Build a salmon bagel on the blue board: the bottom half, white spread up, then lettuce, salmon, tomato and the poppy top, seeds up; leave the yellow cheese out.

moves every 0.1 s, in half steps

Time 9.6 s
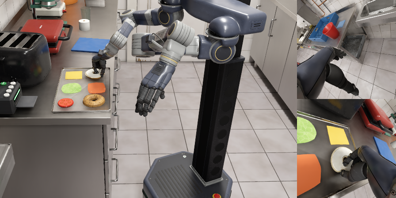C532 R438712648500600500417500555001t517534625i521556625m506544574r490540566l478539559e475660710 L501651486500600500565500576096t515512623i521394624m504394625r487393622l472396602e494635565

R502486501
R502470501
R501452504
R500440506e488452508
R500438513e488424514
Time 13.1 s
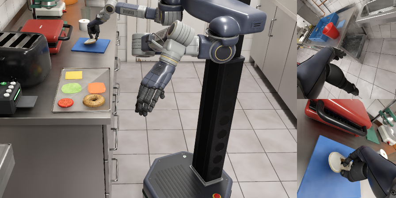C532 R419705747500600500409500541000t517535625i521555625m506544574r490540566l478539559e521661732 L501651486500600500565500576096t515512623i521394624m504394625r487393622l472396602e494635564

R509534495e503544482
R503514497
hold
hold
R504498499
Rt499485499i500508500
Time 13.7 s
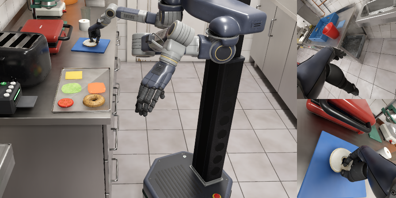C532 R420710747500600500409500541000t517535625i521554625m506544574r490540566l478539559e522667730 L501651486500600500565500576096t515512623i521394624m504394625r487393622l472396602e494635564

Rt498480499
Ri500508500
Ri500510501
Ri500511501
Ri500512500
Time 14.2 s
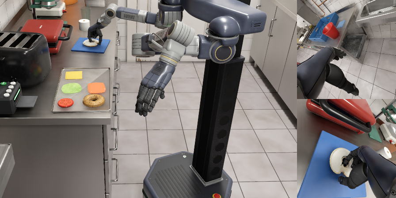C532 R420710747500600500409500541026t515515624i521568626m506544574r490540566l478539559e522667730 L501651486500600500565500576096t515512623i521394624m504394625r487393622l472396602e494635564

Ri500511500
Ri500507500
hold
hold
hold
R502468491t500506500i494494500
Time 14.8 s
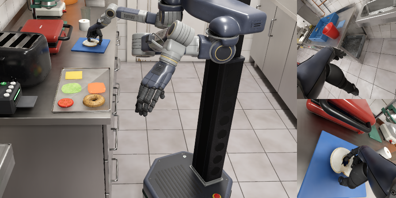C532 R420710747500600500409500541031t515515624i521578626m506544574r490540566l478539559e522667730 L501651486500600500565500576096t515512623i521394624m504394625r487393622l472396602e494635564

R499442475i494490500
R493448435500496500500
R489470395500492500500t500504500e482494501
R487488374500488500500t500503500e474500497
R486496371500484500500t500503500e467506493
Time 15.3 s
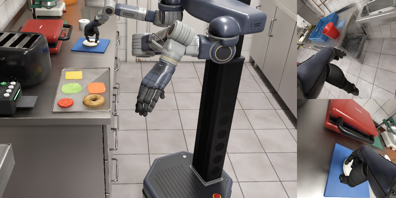C532 R417700726500600500407500536020t515522624i515569626m506544574r490540566l478539559e519664730 L501651486500600500565500576096t515512623i521394624m504394625r487393622l472396602e494635564

R486500371500480500500t500501500e460508491
R486502371500478500500t501506499i501493498m500500499e453506489
R486502371500478500500t500502500i500499500m500500499e445504485
R484502371500476500500t500506499i500494499e440502483
R484502371498474501500t499499501i499504501m500500501e435502478
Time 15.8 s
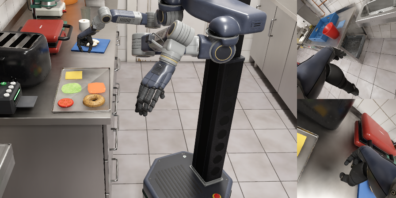C532 R413701691500600501401499516014t515526624i515566625m506543573r490540566l478539559e505665727 L501651486500600500565500576096t515512623i521394624m504394625r487393622l472396602e494635565

R486502371498474501500e431502473
R488500370500476500500t500498501e425500466
R486500371500476500500i500501500e423498459
R484500373500478500500e421496453
R486500372500480500500e423496446
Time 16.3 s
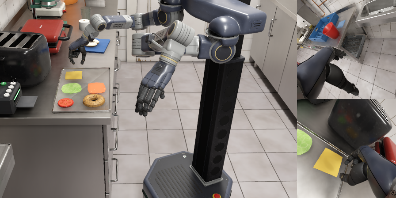C532 R409701659500600500400500495016t515525625i515568626m506544575r490540566l478539559e485665717 L501651486500600500565500576096t515512623i521394624m504394625r487393622l472396602e494635565

R486500371498482501500e424496435
R486500372499484502500e426490428
R486502379501488502500
R487502389
R493500414
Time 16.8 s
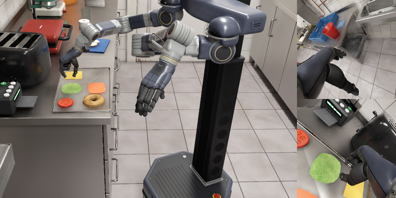C532 R404702621500600501402500480016t515525625i515568625m506544575r490540566l478539559e466663697 L501651486500600500565500576096t515512623i521394624m504394625r487393622l472396602e494635565

R495498443
R498498473
R502498493
hold
hold
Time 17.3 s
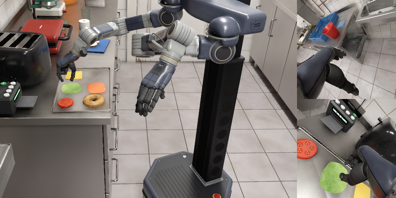C532 R403702614500600500402500481016t515525625i515568625m506544575r490540566l478539559e462663690 L501651486500600500565500576096t515512623i521394624m504394625r487393622l472396602e494635565

hold
hold
R501518502e502504501
R501538502e506512500
R501540502e506514498
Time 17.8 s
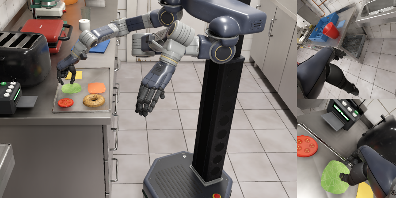C532 R403708614500600500402500480016t515525625i515568625m506544575r490540566l478539559e463664691 L501651486500600500565500576096t515512623i521394624m504394625r487393622l472396602e494635565

R502534499e506516498
R502526499
R502518499
hold
R504506501499500498500
